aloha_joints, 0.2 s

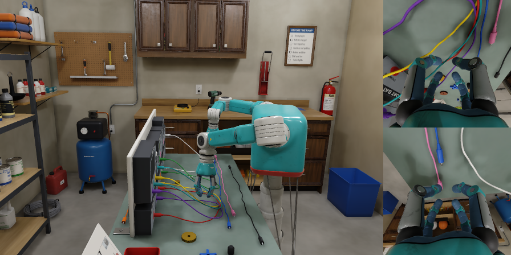R joints 82 51 -74 123 87 -98 127, 364 -189 99, 4 -21 -98, 78 -61 16, 32, tips 0 -23 124, 22 0 123, 0 22 123, -23 0 123. L joints 70 107 -79 133 87 -78 91, 300 467 98, 0 20 -98, -67 -73 -15, 31, tips 0 22 123, 23 0 123, 0 -22 123, -23 0 123. Torso joints 444. Base. Camera 137 1499 626, 20 -95 -24, -98 -21 2
[1.218, 1.874, -1.386, 2.317, 1.516, -1.365, 1.584, 0.25, 0.000, 0.022, 0.123, 0.023, 0.000, 0.123, 0.000, -0.022, 0.123, -0.023, 0.000, 0.123, 1.433, 0.893, -1.291, 2.148, 1.526, -1.713, 2.215, 0.25, 0.000, -0.023, 0.124, 0.022, 0.000, 0.123, 0.000, 0.022, 0.123, -0.023, 0.000, 0.123, 0.444, 0.000, 0.000, 0.000]

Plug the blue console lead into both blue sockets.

[1.191, 1.919, -1.401, 2.300, 1.516, -1.334, 1.581, 0.25, 0.000, 0.022, 0.123, 0.022, 0.000, 0.123, 0.000, -0.022, 0.123, -0.023, 0.000, 0.124, 1.420, 0.894, -1.291, 2.165, 1.538, -1.711, 2.298, 0.25, 0.000, -0.023, 0.124, 0.023, 0.000, 0.123, 0.000, 0.022, 0.123, -0.023, 0.000, 0.123, 0.444, 0.000, 0.000, 0.000]
